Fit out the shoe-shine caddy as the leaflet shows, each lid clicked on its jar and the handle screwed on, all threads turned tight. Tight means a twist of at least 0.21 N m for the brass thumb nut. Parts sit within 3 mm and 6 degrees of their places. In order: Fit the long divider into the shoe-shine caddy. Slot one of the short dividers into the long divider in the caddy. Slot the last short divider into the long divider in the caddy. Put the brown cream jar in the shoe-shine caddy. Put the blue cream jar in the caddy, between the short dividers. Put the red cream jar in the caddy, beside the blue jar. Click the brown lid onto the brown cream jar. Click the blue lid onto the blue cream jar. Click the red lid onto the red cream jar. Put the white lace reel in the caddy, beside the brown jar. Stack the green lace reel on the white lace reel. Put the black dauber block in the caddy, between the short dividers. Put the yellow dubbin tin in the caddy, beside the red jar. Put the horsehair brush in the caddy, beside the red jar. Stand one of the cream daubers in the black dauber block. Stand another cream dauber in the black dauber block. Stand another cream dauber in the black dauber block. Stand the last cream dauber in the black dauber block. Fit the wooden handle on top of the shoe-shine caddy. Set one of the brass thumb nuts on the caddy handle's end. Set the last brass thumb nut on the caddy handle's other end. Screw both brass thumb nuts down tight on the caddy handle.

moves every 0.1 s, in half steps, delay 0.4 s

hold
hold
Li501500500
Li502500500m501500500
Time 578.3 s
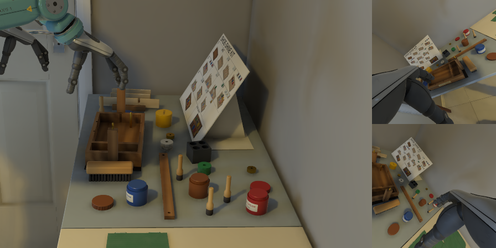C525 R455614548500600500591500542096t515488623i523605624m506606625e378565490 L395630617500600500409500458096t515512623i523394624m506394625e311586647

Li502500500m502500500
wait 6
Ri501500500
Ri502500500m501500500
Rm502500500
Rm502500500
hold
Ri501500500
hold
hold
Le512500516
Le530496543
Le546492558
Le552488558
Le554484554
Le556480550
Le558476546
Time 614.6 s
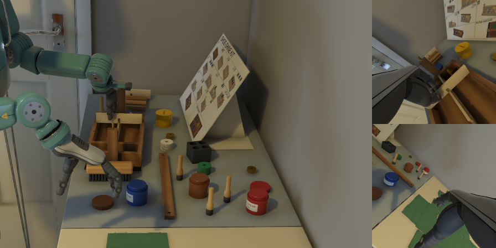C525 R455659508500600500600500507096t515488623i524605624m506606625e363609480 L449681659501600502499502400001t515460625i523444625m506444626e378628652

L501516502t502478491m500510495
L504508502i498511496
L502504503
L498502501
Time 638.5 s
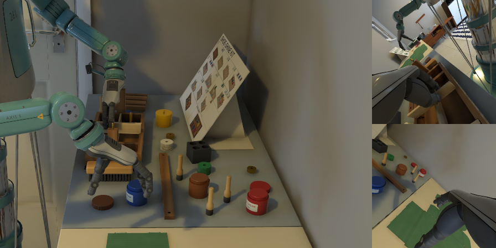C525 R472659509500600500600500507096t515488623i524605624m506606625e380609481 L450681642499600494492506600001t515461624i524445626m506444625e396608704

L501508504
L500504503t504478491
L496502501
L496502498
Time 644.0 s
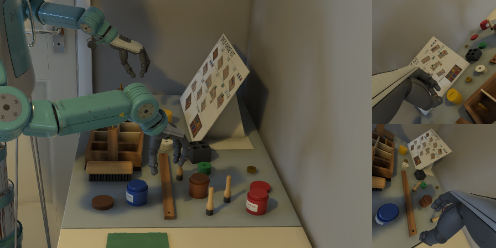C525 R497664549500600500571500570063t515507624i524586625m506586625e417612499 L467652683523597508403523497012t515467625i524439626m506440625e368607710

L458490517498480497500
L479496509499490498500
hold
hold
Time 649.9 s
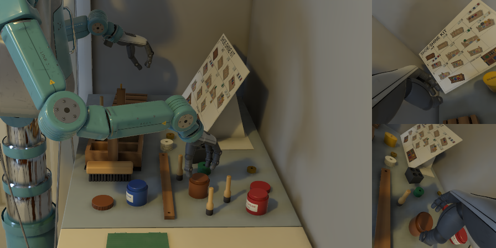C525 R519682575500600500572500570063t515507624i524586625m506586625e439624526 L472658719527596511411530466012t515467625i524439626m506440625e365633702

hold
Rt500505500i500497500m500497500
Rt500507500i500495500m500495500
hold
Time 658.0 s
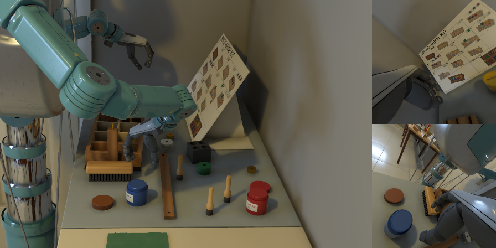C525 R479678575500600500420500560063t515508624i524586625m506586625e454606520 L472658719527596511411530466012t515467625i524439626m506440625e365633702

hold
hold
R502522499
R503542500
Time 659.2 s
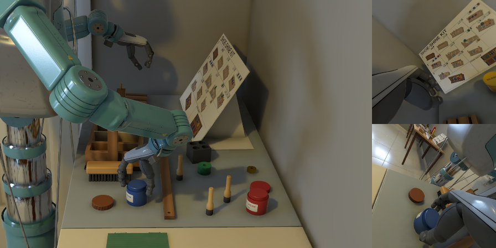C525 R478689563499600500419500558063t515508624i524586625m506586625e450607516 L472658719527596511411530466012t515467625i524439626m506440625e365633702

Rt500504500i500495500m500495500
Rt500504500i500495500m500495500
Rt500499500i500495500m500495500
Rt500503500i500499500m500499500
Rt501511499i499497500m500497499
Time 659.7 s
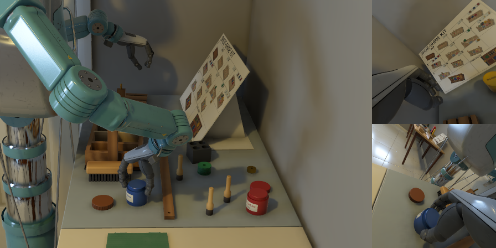C525 R478688563500600500419500558054t515512624i524581625m506581625e450607516 L472658719527596511411530466012t515467625i524439626m506440625e365633702

Rt501519497i499494499m500494498
Rt501519497i499492499m500492498
R500496503t501519497i499490499m500490498
R503476510i499489499m500489498
R505454524500502500500
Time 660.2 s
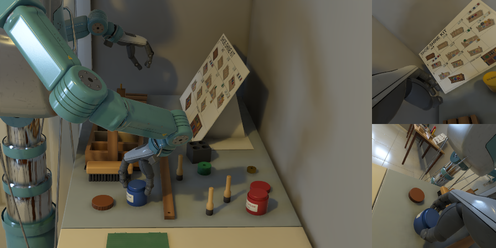C525 R478688563500600500419500558051t515513624i524578625m506579625e450607516 L472658719527596511411530466012t515467625i524439626m506440625e365633702

R510444553
R512442579500504500500e530488523
R512440594500504500500
R507444598500506500500
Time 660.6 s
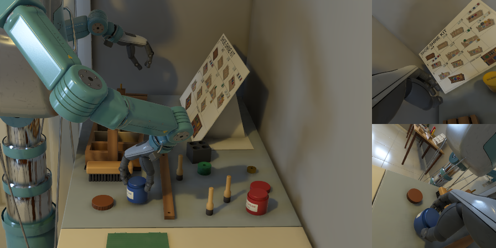C525 R478687564500600500419500558049t516515624i524578626m506579625e450607516 L472658719527596511411530466012t515467625i524439626m506440625e365633702

R500460603500506500500
R496476606500506500500
R487486608500506500500
R478492610501506502500e524512565
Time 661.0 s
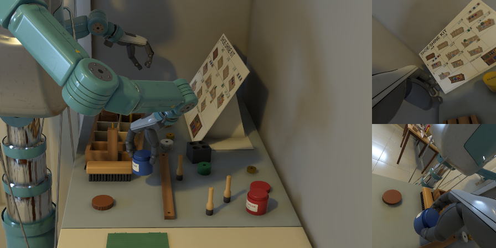C525 R480674579500600500420500560049t516514624i524578626m506578625e456604520 L472658719527596511411530466012t515467625i524439626m506440625e365633702

R468496607502506499500e520512563
R460498603502506499500e513516563
R451500600502506499500e506518561
R443500596500506500500
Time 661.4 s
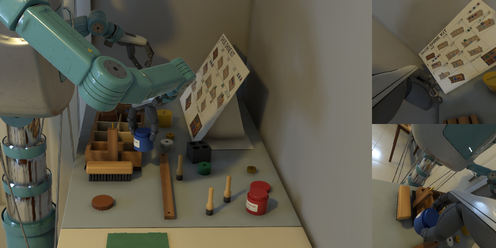C525 R479668604500600499423500564049t516514624i524578626m506578625e462607532 L472658719527596511411530466012t515467625i524439626m506440625e365633702

R436504591501506502500
R431510585503506500500
R427514579502506499500
R426514571
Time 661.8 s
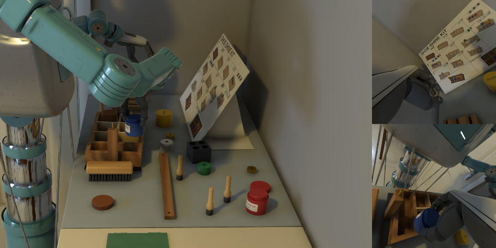C525 R470668626500600499426501567049t516514624i524578626m506578625e465610546 L472658719527596511411530466012t515467625i524439626m506440625e365633702

R440516553500504500500
R461518535t500519497
R481512515
hold
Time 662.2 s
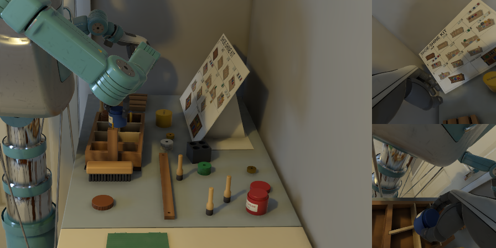C525 R455670644500600499429500570049t516514624i524578626m506578625e464615559 L472658719527596511411530466012t515467625i524439626m506440625e365633702

R500498500503500500500
hold
R500504500
R499524498
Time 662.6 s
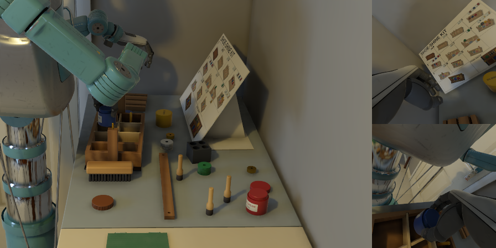C525 R447673651500600499430501572049t515514624i524578626m506578625e461618566 L472658719527596511411530466012t515467625i524439626m506440625e365633702

R498542497
R499550498
R500546500
R500528500
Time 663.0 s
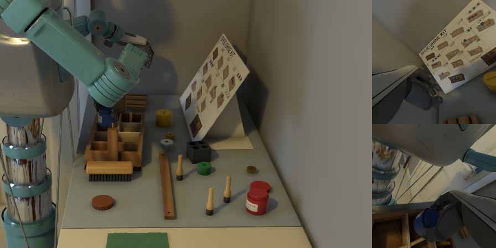C525 R448674651500600500430500572049t515514624i524578626m506578625e460618565 L472658719527596511411530466012t515467625i524439626m506440625e365633702

hold
hold
Rt500515498i499493499m500493498
Rt500505500i500498500m500497500
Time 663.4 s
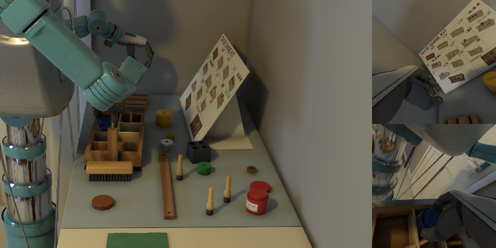C525 R447684651500600500430500571049t515514624i524578626m506578625e457621567 L472658719527596511411530466012t515467625i524439626m506440625e365633702

Rt500499500i500501500m500501500
Rt500499500m500501500
Rt500499500i500502500m500502500
Rt500499500i500503500m500503500
Rt500499500i500504500
hold
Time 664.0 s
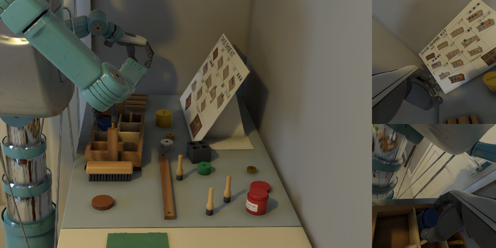C525 R447684651500600500430500572050t515513624i524578626m506579626e457622567 L472658719527596511411530466012t515467625i524439626m506440625e365633702

R498496501t500498500i500506500m500503500
R499476498t500496500i501510500m500505500
R504454492500502500500t500497500e519482483
R519450468500514500500i500502500m500502500e522480453
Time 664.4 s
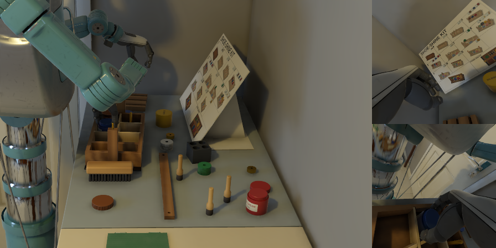C525 R447684650500600500430500572055t515511624i523579626m506582626e457622567 L472658719527596511411530466012t515467625i524439626m506440625e365633702

R532458443501524502500i500498500
R543472422501532502500
R549484412498536501500
R555492410498538501500
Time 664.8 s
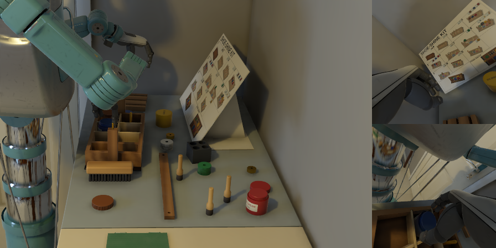C525 R448678649500600501431500573065t515508625i524589626m506586626e459620565 L472658719527596511411530466012t515467625i524439626m506440625e365633702

R557494414500540500500
R559494415500540500500
R561494418498538501500
R565494420498538501500
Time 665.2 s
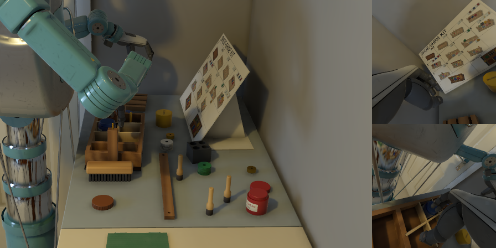C525 R457672632500600500451499587064t515507624i524586626m506586626e460617546 L472658719527596511411530466012t515467625i524439626m506440625e365633702

R567494423500538500500
R567494426500538500500
R568494428499540498500
R572494430499540498500
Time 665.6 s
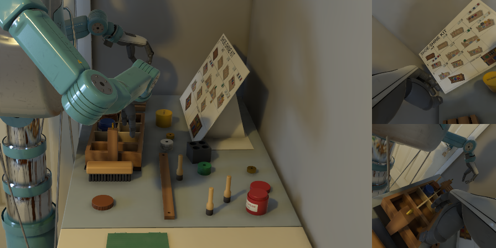C525 R470671614499600500478499598064t515507624i524586626m506586626e454613527 L472658719527596511411530466012t515467625i524439626m506440625e365633702

R575494433500538500500
R577494436500538500500
R578494438500540500500e499480486
R580494439499540498500
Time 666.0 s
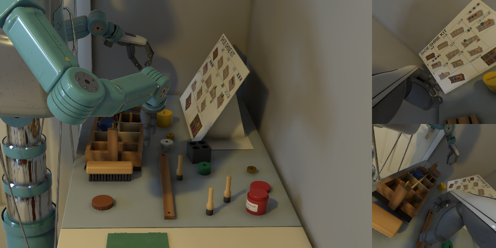C525 R485669598500600501508499600064t515507624i524586626m506586626e449608516 L472658719527596511411530466012t515467625i524439626m506440625e365633702

R582492443497538500500
R584492446499538498500
R587494449500538500500
R590494449500540500500
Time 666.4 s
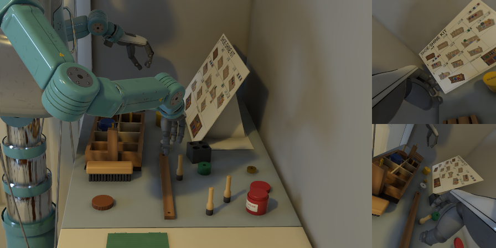C525 R502668584499600501536499593064t515507624i524586626m506586626e447604511 L472658719527596511411530466012t515467625i524439626m506440625e365633702

R591494451499540498500
R592492455499538498500
R594494458499538498500
R595494460499538498500
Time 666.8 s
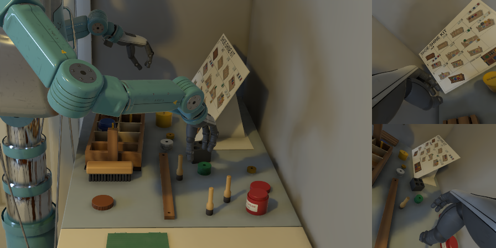C525 R520667573499600501561500579064t515507624i524586626m506586626e449602512 L472658719527596511411530466012t515467625i524439626m506440625e365633702

R592494465499536498500
R573494474497530500500
R552496483497520500500
R528498491499510498500
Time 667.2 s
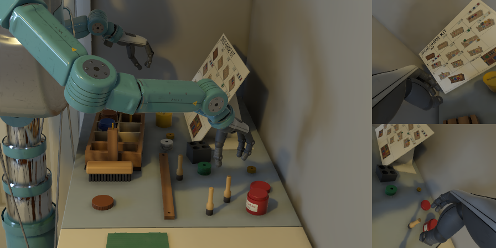C525 R537665564499600501579500561064t515507624i524586626m506586626e456602519 L472658719527596511411530466012t515467625i524439626m506440625e365633702

hold
hold
hold
L500502500
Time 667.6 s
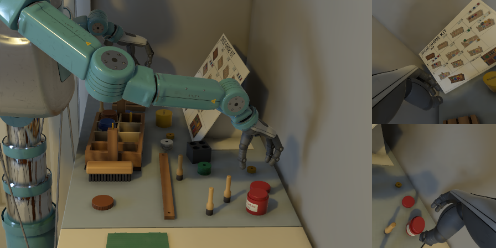C525 R554664558499600501591501542064t515507624i524586626m506586626e465600530 L472658719527596511411530466012t515467625i524439626m506440625e365633702

R501512502e498520501 L500512500e503514490
R500530500e495550506 L500528500e504532482
R500546500e493572510 L500542500e504544479
R502546499e494574509 L500544500e504546482
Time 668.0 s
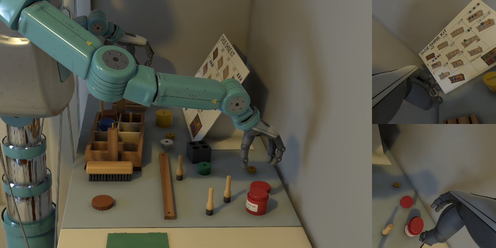C525 R554664558500600500591500541064t515507624i524586626m506586626e465600531 L472658719527596511411530466012t515467625i524439626m506440625e365633702

R500540500e495570506 L500540500e505546486
R500524500e495554506 L500526500e504534489
Re496530508 Le503516490
hold
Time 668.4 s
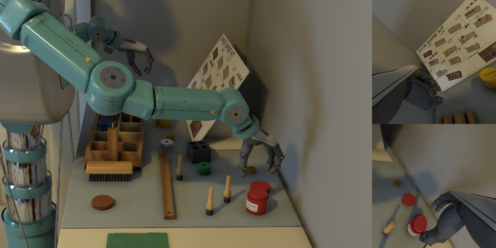C525 R554671558499600501591500541064t515507624i524586626m506586626e464609532 L471665719527596511411529466012t515467625i524439626m506440625e366639699

R498500501
hold
hold
R504508502 L500500500
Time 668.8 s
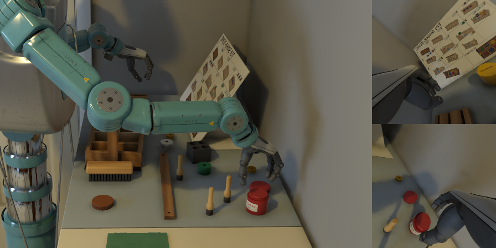C525 R554675558500600501591500541064t515507624i524586626m506586626e463621533 L472669719527595511411530466012t515467625i524439626m506440625e366646696

R510516503
R510516503499500498500
R510514503
hold
hold
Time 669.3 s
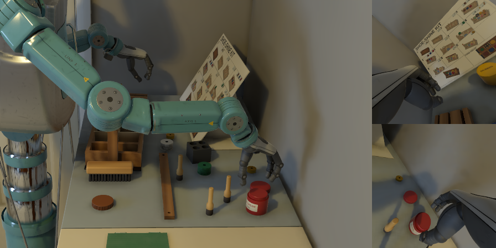C525 R555676558500600500591500541064t515507624i524586626m506586626e464621534 L471669719527596511411530466012t515467625i524439626m506440625e366646696

hold
hold
R502522499
R502542499
